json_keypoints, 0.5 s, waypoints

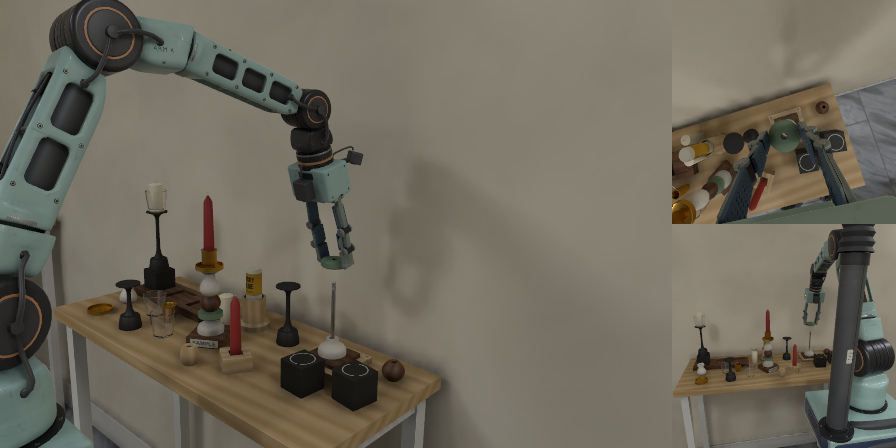R 616 -11 226, 28 -1 -96, -2 -100 1, 50. Base. Camera -158 -708 517, 73 65 -22, 67 -74 3
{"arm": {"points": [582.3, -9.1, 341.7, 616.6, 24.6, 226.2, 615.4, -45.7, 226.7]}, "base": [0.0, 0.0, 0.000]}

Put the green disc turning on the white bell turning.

{"arm": {"points": [582.0, -8.6, 256.3, 616.4, 20.2, 140.9, 615.3, -40.3, 141.4]}, "base": [-0.1, 0.0, 0.000]}
